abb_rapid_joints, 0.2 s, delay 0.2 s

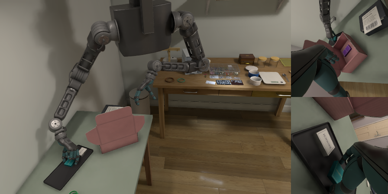R joints -26 30 26 73 95 -48 -132, 321 -581 18, 44 -30 -85, 57 82 0, 40, tips 14 9 124, 15 84 125, 6 43 74, -10 40 66. L joints 4 27 -81 134 -12 -69 -9, 181 -69 203, 42 5 -91, -8 100 2, 96, tips 15 12 123, 21 -106 124, 4 -106 125, -13 -107 122. Torso joints 603. Base. Camera 1186 -341 925, -80 22 -55, 31 95 -7
T_ROB_R: MoveAbsJ [-26.2,30.2,26.3,72.6,95.4,-48.2,-132.4], vmax, fine, tool0;
T_ROB_R: g_MoveTo 39.6;
T_ROB_R: Set_thumb [14.5,9.1,124.4];
T_ROB_R: Set_index [15.2,84.3,125.4];
T_ROB_R: Set_middle [6.2,43.1,73.7];
T_ROB_R: Set_ring [-10.2,40.2,65.8];
T_ROB_L: MoveAbsJ [4.0,27.4,-80.9,133.5,-11.6,-69.0,-9.1], vmax, fine, tool0;
T_ROB_L: g_MoveTo 96.0;
T_ROB_L: Set_thumb [15.0,12.0,123.1];
T_ROB_L: Set_index [21.1,-105.7,124.2];
T_ROB_L: Set_middle [4.0,-106.2,125.3];
T_ROB_L: Set_ring [-12.5,-106.9,121.6];
Set_torso [603.2];
Set_base [0.0,0.0,0.0];

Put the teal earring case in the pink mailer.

T_ROB_R: MoveAbsJ [-26.4,30.2,26.4,72.7,95.4,-48.2,-132.3], vmax, fine, tool0;
T_ROB_R: g_MoveTo 33.2;
T_ROB_R: Set_thumb [15.5,13.1,124.4];
T_ROB_R: Set_index [15.2,79.3,125.4];
T_ROB_R: Set_middle [6.2,43.2,73.5];
T_ROB_R: Set_ring [-10.2,40.2,65.9];
Set_base [0.0,0.1,0.0];
